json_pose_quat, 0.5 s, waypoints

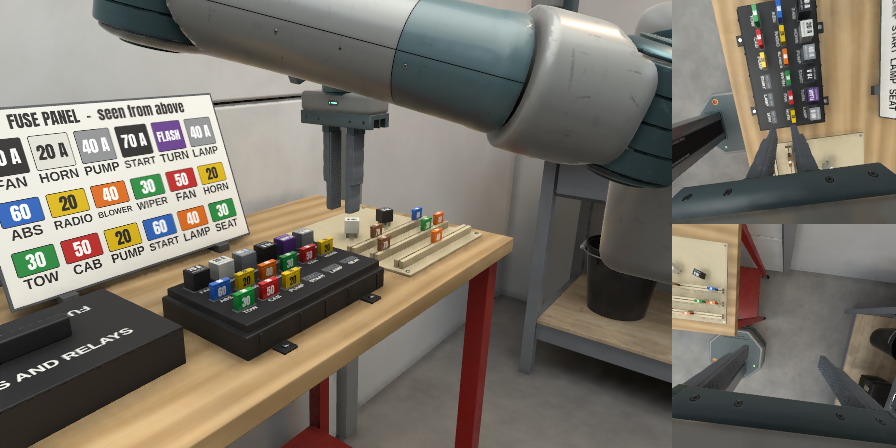R 412 -440 1155, 0 0 -100, 0 -100 0, 128. L 481 152 988, -1 1 -100, 100 3 -1, 25. Base. Camera -34 766 1212, 62 -72 -31, -76 -65 1
{"right": {"position": [0.412, -0.440, 1.155], "rotation": [0.000, -1.000, 0.000, 0.001], "gripper": 0.128}, "left": {"position": [0.481, 0.152, 0.988], "rotation": [0.004, -0.698, -0.716, 0.000], "gripper": 0.025}, "base": [0.000, 0.000, 0.000]}

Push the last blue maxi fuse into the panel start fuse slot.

{"right": {"position": [0.412, -0.441, 1.155], "rotation": [0.001, -1.000, 0.000, 0.002]}, "left": {"position": [0.519, -0.049, 0.966], "rotation": [0.001, -0.698, -0.716, 0.002]}, "base": [0.000, 0.000, -0.001]}
